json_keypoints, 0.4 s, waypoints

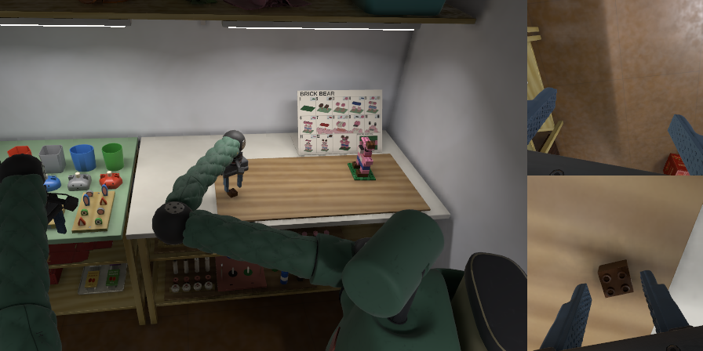R 576 -740 55, 0 0 -100, 70 71 0, 49. L 865 -52 326, 0 0 -100, 0 100 0, 110. Base. Camera 269 564 1071, 12 -81 -58, -98 -18 6
{"right": {"points": [575.8, -739.3, 174.6, 551.4, -764.1, 54.6, 600.2, -715.0, 54.5]}, "left": {"points": [864.8, -51.9, 446.4, 864.6, 13.4, 326.6, 864.6, -116.6, 326.2]}, "base": [0.0, 0.0, 0.000]}

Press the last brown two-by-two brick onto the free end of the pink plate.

{"right": {"points": [577.4, -740.7, 145.9, 553.1, -765.7, 26.0, 601.5, -716.1, 25.9]}, "left": {"points": [865.2, -51.8, 446.1, 864.9, 13.4, 326.2, 865.0, -116.6, 326.0]}}
